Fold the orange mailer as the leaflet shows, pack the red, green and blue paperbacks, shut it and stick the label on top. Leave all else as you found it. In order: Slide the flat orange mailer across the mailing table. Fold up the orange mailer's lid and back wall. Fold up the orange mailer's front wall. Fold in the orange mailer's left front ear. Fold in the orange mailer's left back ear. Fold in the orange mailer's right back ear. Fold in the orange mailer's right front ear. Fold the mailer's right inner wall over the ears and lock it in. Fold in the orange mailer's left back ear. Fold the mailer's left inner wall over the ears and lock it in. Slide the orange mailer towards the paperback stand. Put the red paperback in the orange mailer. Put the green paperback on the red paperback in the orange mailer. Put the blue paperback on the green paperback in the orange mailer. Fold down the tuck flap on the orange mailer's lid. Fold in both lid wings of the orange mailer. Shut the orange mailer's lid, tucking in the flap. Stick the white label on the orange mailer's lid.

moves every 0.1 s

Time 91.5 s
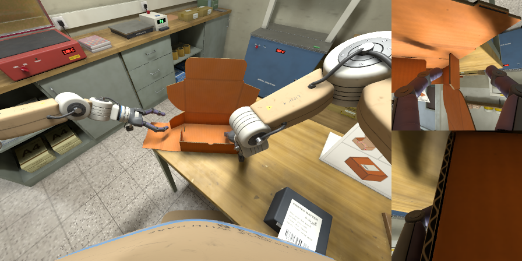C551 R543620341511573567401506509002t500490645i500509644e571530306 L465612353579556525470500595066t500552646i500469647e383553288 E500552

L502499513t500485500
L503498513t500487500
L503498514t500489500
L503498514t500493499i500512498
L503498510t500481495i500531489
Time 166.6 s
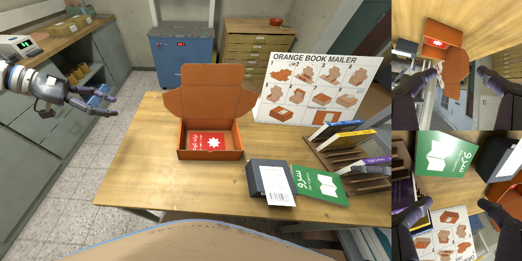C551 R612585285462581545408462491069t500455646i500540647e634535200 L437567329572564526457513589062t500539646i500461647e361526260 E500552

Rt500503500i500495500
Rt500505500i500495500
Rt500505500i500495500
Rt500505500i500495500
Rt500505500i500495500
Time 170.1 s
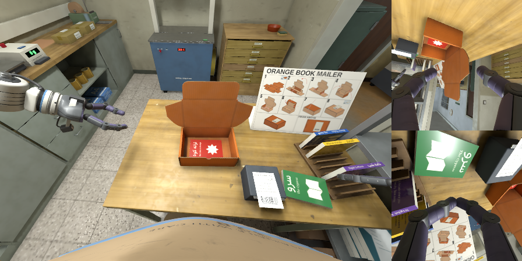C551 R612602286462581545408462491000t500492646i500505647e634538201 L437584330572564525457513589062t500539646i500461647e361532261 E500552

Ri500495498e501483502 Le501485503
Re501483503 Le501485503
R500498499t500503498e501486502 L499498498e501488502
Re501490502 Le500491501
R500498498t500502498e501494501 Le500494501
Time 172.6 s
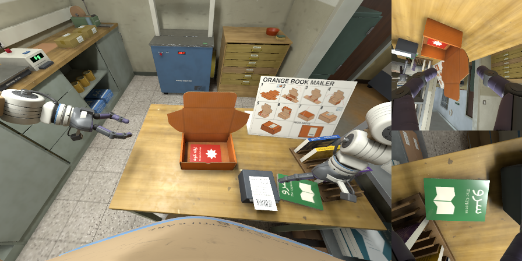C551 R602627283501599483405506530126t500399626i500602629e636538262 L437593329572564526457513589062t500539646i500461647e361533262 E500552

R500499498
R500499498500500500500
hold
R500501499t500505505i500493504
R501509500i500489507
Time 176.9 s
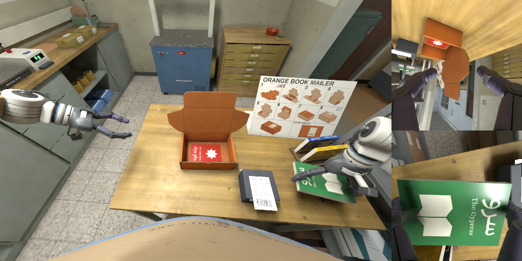C551 R604616284501599484404505529126t500416640i500579643e637529260 L437593329572564526457513589062t500539646i500461647e361534262 E500552

hold
R480499508501498500500
R460500516502497501500
R451500520503496501500
R451501520503496501500
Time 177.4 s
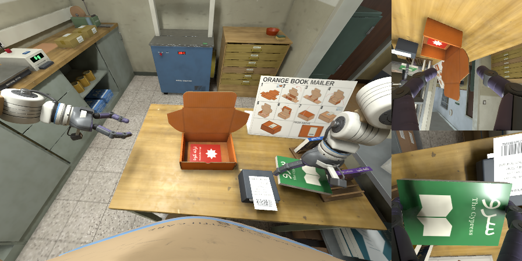C551 R588617292501599486403504525126t500416640i500579643e630527273 L437593329572564526457513589062t500539646i500461647e361534262 E500552

R453501519503496501500
R453501519503496502500e464495537
R452501520503496502500
R452501520503496502500
R453500520503496502500
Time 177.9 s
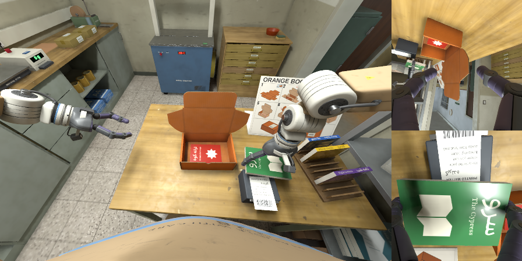C551 R562619303500600491402502517126t500416640i500579643e610525293 L437593329572564526457513589062t500539646i500461647e361534261 E500552

R454500520504496501500
R454501519504495501500
R455501519503496502500e457502516
R455501519503496502500e457501513
R454501520504496501500e453501510
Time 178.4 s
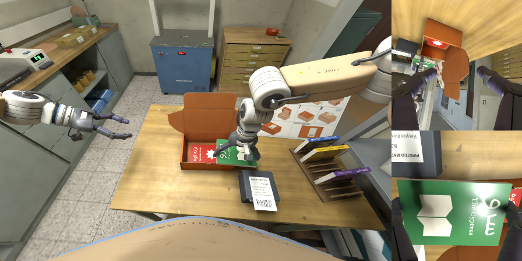C551 R536621315499600496400499509126t500416640i500579643e586527304 L437594329572564526457513589062t500539646i500461647e362534261 E500552

R455501520504496501500
R455500520504496502500
R455500520504496502500
R459500517503496501500
R475499510
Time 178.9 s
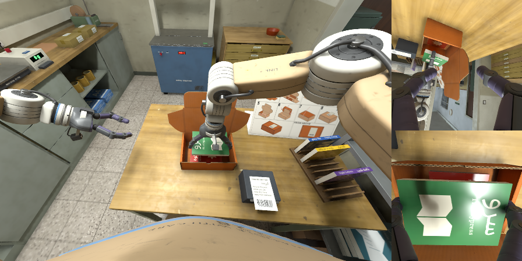C551 R512621325498600500400498502126t500416640i500579643e561529305 L438593329572564526457513589062t500539646i500461647e362534261 E500552

R491498503502499501500
Rt500520508i500461509
hold
hold
hold
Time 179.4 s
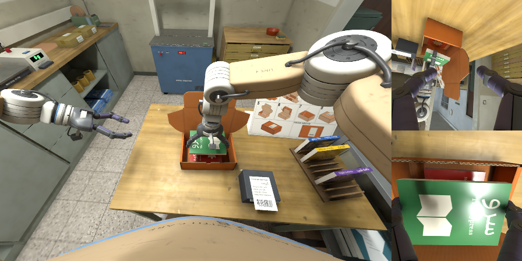C551 R511621326497600502400497502126t500415640i500578644e559529305 L438593329572564526457513589062t500539646i500461647e362534261 E500552

R502499499
R503499499
hold
hold
hold
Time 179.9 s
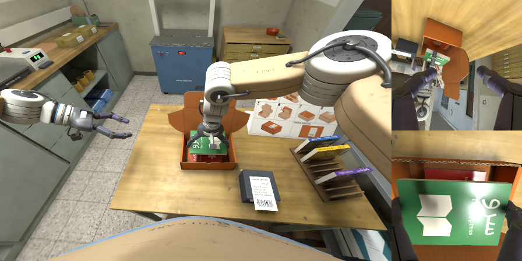C551 R512621326497600502400497502126t500415640i500578644e560529305 L438593329572564526457513589062t500539646i500461647e362534261 E500552

R501516499499500500500
R501534499497499500500
R501541499496499500500
R502538500497500500500
R501526500497500500500
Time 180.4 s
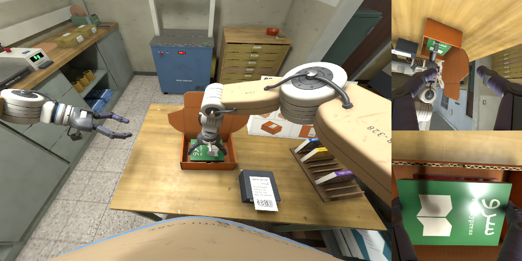C551 R512639326498600495400498501126t500415640i500578644e555541305 L438593329572564526457513589062t500539646i500461647e362534261 E500552

R501514499497500500500
R501506499496500500500
R501505499496500501500t500515506i500471508
R501503499t500505503i500491504
Rt500499499i500501499
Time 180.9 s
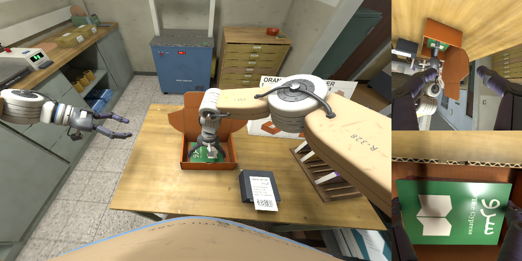C551 R512644326497599490400497501126t500414639i500579644e551546303 L438593329572564526457513589062t500539646i500461647e362534261 E500552

Rt500497498i500503498
Rt500496497i500505497
Rt500492493i500512491
Rt500496497i500511493
Ri500507495
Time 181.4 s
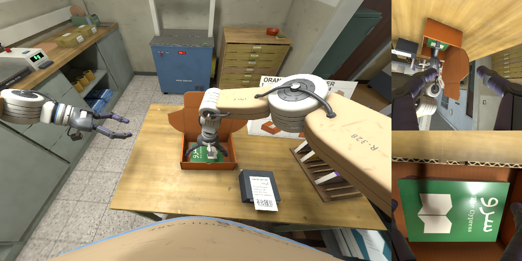C551 R512643327497599490400497501126t500407633i500590636e551546303 L438593329572564526457513589062t500539646i500461647e362534261 E500552

Ri500503498
hold
R502497499
R502487498503500500500
R501477498505500500500e509480504
R501471498507500500500
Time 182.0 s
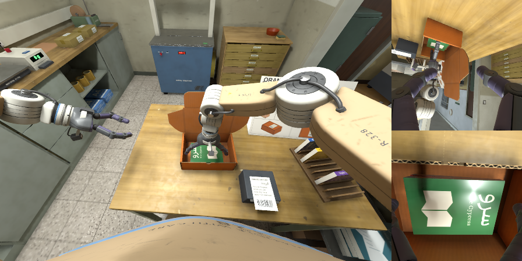C551 R512638327497600494400497501126t500408634i500591635e554541304 L438593329572564526457513589062t500539646i500461647e362534261 E500552

R501473497507500500500
R501483498
R501494499
hold
hold
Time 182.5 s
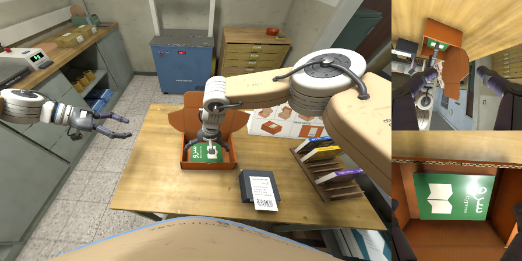C551 R512631327497600500400497501126t500408634i500591635e557536305 L438593329572564526457513589062t500539646i500461647e362534261 E500552

hold
hold
R502499498
R502499498
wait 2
R517484497502497494500t500499499i500502499
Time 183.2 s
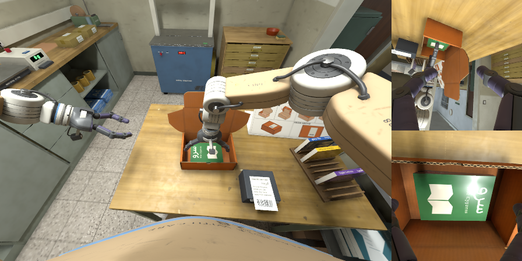C551 R512631326497600500400497501126t500408634i500591635e558536305 L438593329572564526457513589062t500539646i500461647e362534261 E500552

R533471495504494488500
R542470496507493489500
R546474498508493493500
R549482502510494498500
R552489503511495502500e553485495
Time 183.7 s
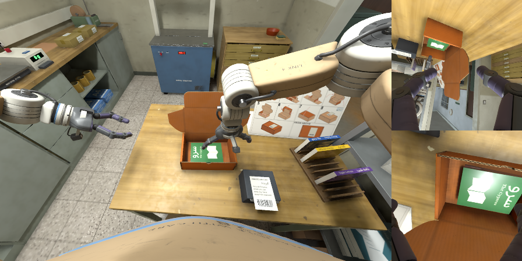C551 R534618326510598514401512490126t500407633i500593634e572523305 L438593329572564526457513589062t500539646i500461647e362534261 E500552

R552493503510497504500
R551495503509498504500
R552496503508499503500
R551496502507500502500
R552497503507500501500
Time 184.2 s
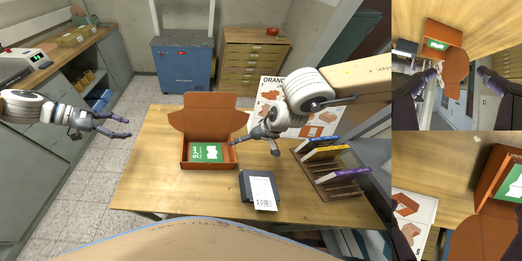C551 R561616329503595531401507488126t500407633i500593634e604521296 L437593329572564526457513589062t500539646i500461647e361534261 E500552

R553497503507500502500e552505466
R553497503507500502500e549507461
R552496503507500502500e548515455
R552496503507500502500e544521450
R552497503507500502500
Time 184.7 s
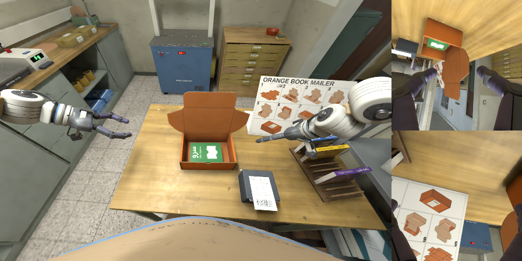C551 R589615332499590543401504488126t500407633i500593634e630528273 L437593329572564526457513589062t500539646i500461647e361534261 E500552

R552497503507500502500
R552496503508500502500
R551496503508500502500
R551497503507499502500
R551497503507499502500
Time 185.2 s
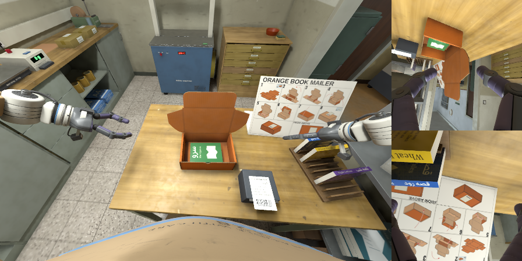C551 R617614334495584554401502488126t500407633i500593634e641536248 L437593329572564526457513589062t500539646i500461647e361534262 E500552

R552497503508500502500
R551496503508500502500
R548496503507500501500
R529497501504500500500
R509498500502500500500
